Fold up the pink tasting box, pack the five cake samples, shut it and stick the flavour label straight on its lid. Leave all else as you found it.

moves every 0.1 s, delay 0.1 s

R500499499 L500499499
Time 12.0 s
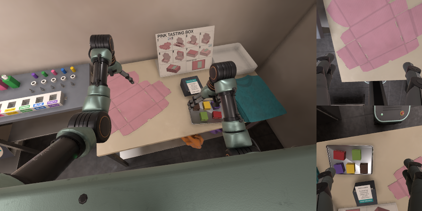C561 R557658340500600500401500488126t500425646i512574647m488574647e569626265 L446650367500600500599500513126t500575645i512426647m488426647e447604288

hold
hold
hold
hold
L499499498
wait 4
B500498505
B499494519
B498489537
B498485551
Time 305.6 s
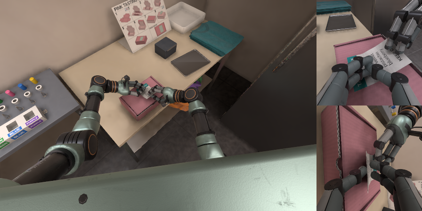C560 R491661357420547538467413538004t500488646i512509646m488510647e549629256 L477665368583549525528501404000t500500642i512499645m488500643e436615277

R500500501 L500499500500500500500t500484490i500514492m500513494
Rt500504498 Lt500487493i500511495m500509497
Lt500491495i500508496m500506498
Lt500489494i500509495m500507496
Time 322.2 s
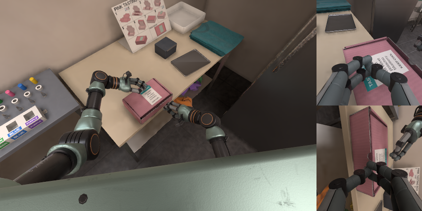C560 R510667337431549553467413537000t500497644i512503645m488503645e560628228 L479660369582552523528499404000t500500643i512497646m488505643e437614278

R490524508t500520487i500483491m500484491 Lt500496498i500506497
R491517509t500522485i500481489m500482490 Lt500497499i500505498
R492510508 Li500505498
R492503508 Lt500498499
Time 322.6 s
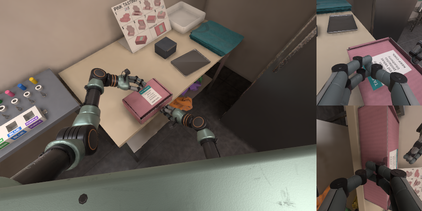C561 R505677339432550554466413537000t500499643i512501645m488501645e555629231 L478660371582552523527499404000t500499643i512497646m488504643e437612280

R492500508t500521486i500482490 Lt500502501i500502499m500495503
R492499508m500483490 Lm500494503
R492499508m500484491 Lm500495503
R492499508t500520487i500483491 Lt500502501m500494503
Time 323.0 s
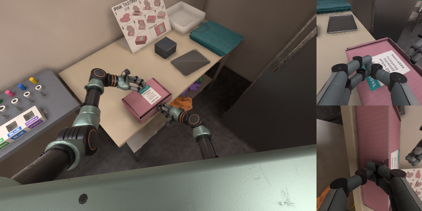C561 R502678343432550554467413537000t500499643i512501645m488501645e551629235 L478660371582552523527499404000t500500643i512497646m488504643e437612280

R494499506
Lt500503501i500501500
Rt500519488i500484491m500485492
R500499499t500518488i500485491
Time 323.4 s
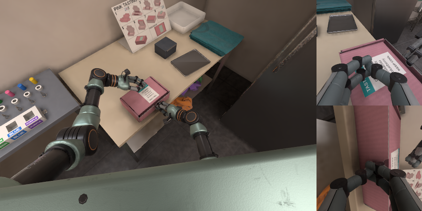C561 R500678346432550554466414537000t500499643i512501645m488501645e549629237 L478660371582552523527499404000t500500643i512497646m488504643e437612280

Lt500502501i500502499
hold
Rt500519488i500484491
R500499499 Li500502499
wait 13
L497506508501498499500
L494513516502496498500
L495514512
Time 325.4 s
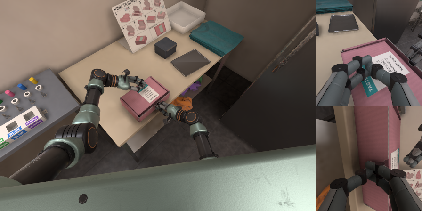C561 R499678346432550554466413537000t500499643i512501645m488501645e549629238 L477662373583551525529499404000t500500643i512497646m488504643e436611281

L500512502
L507507492
L513505484t500500499i500503499m500495503
R501499499 L518506479t500499499i500504498m500496502
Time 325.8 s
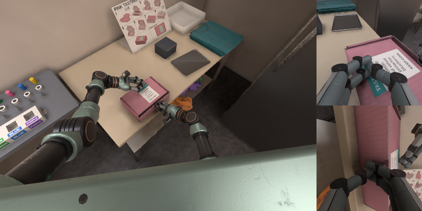C561 R500678346432550554466413537000t500499643i512501645m488501645e550629238 L478665374583550527530500405000t500500643i512497646m488504643e435608285

L519506478t500498499i500505498m500498502
L520506477t500493497i500509496m500501500
L520506478t500492496i500510495m500502500
L520506478t500496498i500507497m500499501
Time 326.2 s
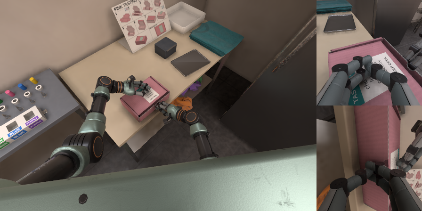C560 R500678346432550554466413537000t500499643i512501645m488501645e550629238 L485665367582550527531501405000t500499643i512497646m488504642e440616276

L520506477t500499499i500504498m500497502
L519506478496500500500
L518507479492500499500t500497498i500506497m500498501
L512506485t500494497i500509496m500501501
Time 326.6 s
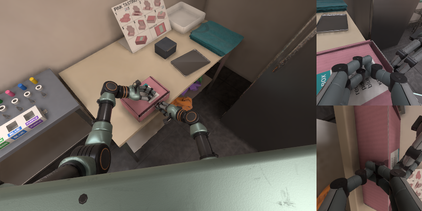C560 R500678346432550554466414537000t500499643i512501645m488501645e550629238 L492666360583550526531498405000t500499643i512497646m488504642e446620267

Lt500492495i500510495m500502499
Lt500491495i500511495m500503500
Lt500493496i500509496m500501500
Lt500492496m500502500
Lt500494496i500508496m500501500
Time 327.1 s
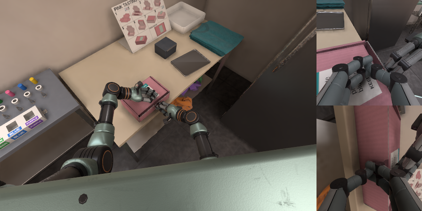C560 R500678346432550554466414537000t500499643i512501645m488501645e550629238 L494666358583550524531494405000t500499643i512498646m488505642e448621266

Lt500494497m500500501
Li500508496
Lt500493496m500501500
Lt500494496
Lt500494497m500500501
Lm500501500
Lt500492496i500509496m500502500
Lt500494496i500508496m500501500
Lt500495498i500507497m500500501
hold
Lt500494497i500508496
L501504497t500499499i500504498m500496502
L498497502502500501500t500501501i500502499m500495503
L494489509505500501500t500499499i500504498m500496502
L486487524505500501500t500496498i500507497m500499501
L479491535503500500500t500501500i500503498m500496502
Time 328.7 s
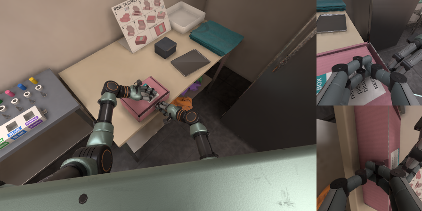C561 R500678346432550554466414537000t500499643i512501645m488501645e549629238 L492664360583550526531499405000t500499643i512497646m488504643e447621266

L477495537t500498499i500505498m500498502
L480498532
L484499527501500501500t500496498i500507497m500499501
L488504519504500505500t500501500i500503499m500496502
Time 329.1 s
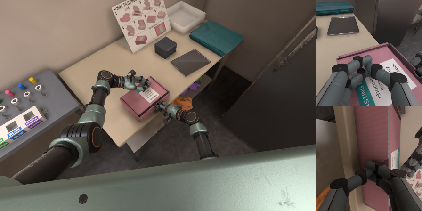C561 R500678346432550554466414537000t500499643i512501645m488501645e550629237 L484662375583549526530500405000t500500643i512497646m488505643e440611281

L494509509505500508500t500502501i500501499m500494503
L502510498500500506500t500501501i500502499
L509507491496500502500t500499500i500504498m500496502
L515508483495500497500t500497498i500505497m500497501
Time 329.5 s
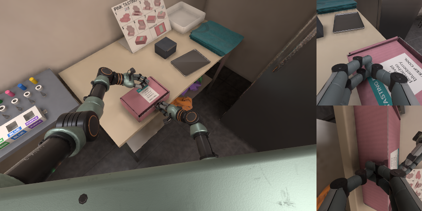C560 R500678346432550554466413537000t500499643i512501645m488501645e550629238 L482665379579555528530505405000t500500643i512497646m488504643e438604289

L519509478497500493500t500501500i500503498m500496502
L521509476499500494500t500497498i500506497m500498501
L521508475t500488493i500513493m500506498
L521508474t500486492i500515493
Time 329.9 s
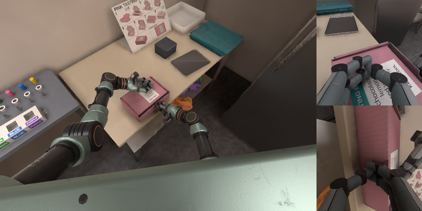C560 R500678346432550554466414537000t500499643i512501645m488501645e550629238 L489665373583549527531501405000t500499642i512497646m488504642e442610283

L521507474498500500500t500487492i500514493
L520506476495500500500t500492495i500510495m500503499
L517504480493500500500t500495497i500507497m500501501
L505496488497501500500i500508497
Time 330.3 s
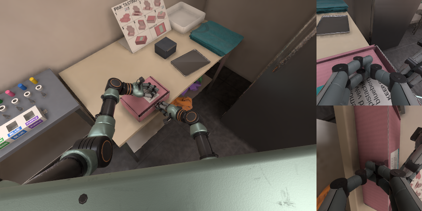C560 R500678346432550554466413537000t500499643i512501645m488501645e549629238 L496666365583550526531498405000t500498642i512498645m488505642e448617273

L490489496503501500500t500493496i500509496m500501500
L471487507505500500500t500497498i500506497m500498501
L458492513t500499500i500503498m500496502
L452496516t500498499i500505498m500498502
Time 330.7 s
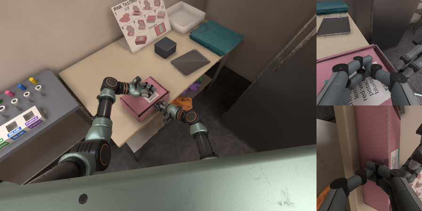C561 R499678346432550554466413537000t500499643i512501645m488501645e549629238 L489662365582550527531500405000t500499643i512498646m488505642e446619270

L454499516t500495498i500507497m500500501
L466504511t500499499i500504498m500497501
L481508505t500503502i500501500m500494503
L496510497t500504502i500499500m500493503
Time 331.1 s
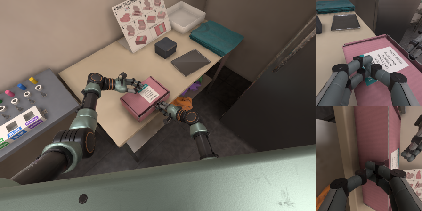C561 R500678346432550554466414537000t500499643i512501645m488501645e550629237 L473664370583550526530500405000t500499643i512498646m488504643e434613278

L506509491t500499500i500504498m500497502
L514507484t500504501i500500499m500493503
L519508478t500501501i500503499m500495503
L521508476t500500499i500504498m500497502
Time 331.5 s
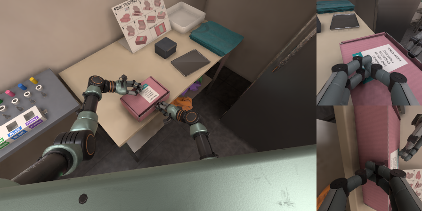C560 R500678346432550554466413537000t500499643i512501645m488501645e550629238 L475665368583549527531501405000t500499643i512497646m488504642e434615277

L521508476t500493496i500510496m500502500
L521508476t500497498i500506497m500499501
L522508475t500493496i500509495m500502500
L522508475
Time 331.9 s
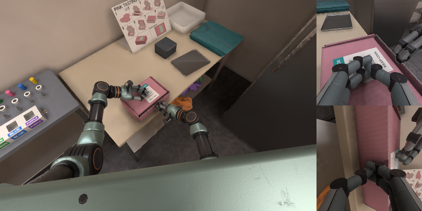C560 R500678346432550554466414537000t500499643i512501645m488501645e550629238 L483666360583549527531501405000t500499642i512498646m488504642e440621267

L520508477t500491495i500510495m500503499
L514507484t500490495i500511495m500504499
L507507491
Lt500492495i500510495m500503499
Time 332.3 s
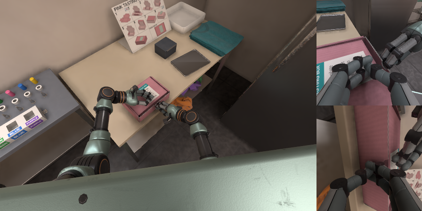C560 R500678346432550554466413537000t500499643i512501645m488501645e549629238 L488666354583549527531501405000t500498642i512498646m488504642e446624260

Lt500497498i500506497m500499501
hold
Lt500493496i500509495m500502500
Lt500490494i500512494m500505499
Lt500489494i500513494
Lt500490494i500512494
Lt500493496i500509495m500503500
Lt500495497i500507496m500500501
Lm500501501
Lt500493496i500509496m500502500
Lt500492495i500510495m500503499
hold
Lm500503500
Lt500490494i500512494m500504499
L500503497m500505499
L497495502t500491495i500511495m500504499
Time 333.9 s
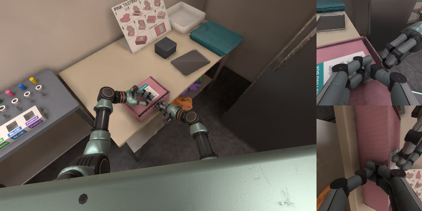C560 R500678346432550554466414537000t500499643i512501645m488501645e550629238 L489666354583549527531501405000t500498642i512498645m488505641e446624260

L489489511499498501500t500493496i500509496m500503500
L479487525500494500500t500496498i500506497m500499501
L471492534500491500500t500499499i500504498m500497502
L467495538500489500500t500501500i500502499m500496502
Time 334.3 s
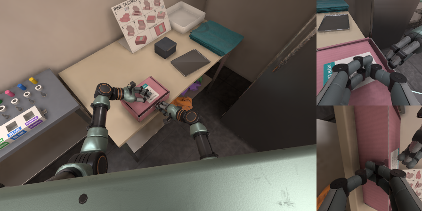C561 R500678346432550554466414537000t500499643i512501645m488501645e549629238 L484663359581550530534500406000t500498642i512498646m488505642e442623263

L467497538501489500500t500499500i500504499m500497502
L469499537501490500500t500496498i500506497m500499501
L474502531500491500500t500496498i500506497
L482506521500494500500t500504502i500500499m500494503
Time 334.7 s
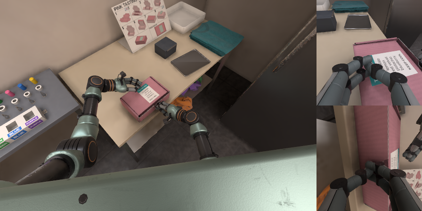C561 R500678346432550554466414537000t500499643i512501645m488501645e550629237 L470662375576550541547500412000t500499643i512498646m488504643e435617273

L491510509500497501500t500502501i500501499
L499508501t500501500i500502499m500496502
L503504496t500499499i500504498m500497501
L506501493t500498499i500505498m500498501
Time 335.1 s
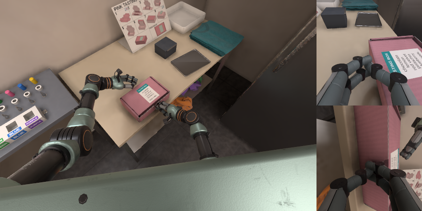C561 R500678346432550554466414537000t500499643i512501645m488501645e550629237 L465665381574550545552500415000t500499643i512497646m488504643e432612279

L506500493t500495497i500507496m500501500
L506499493t500493497i500508496m500501500
L505499494t500481488i500519490m500512494
L504500495t500482488i500518490
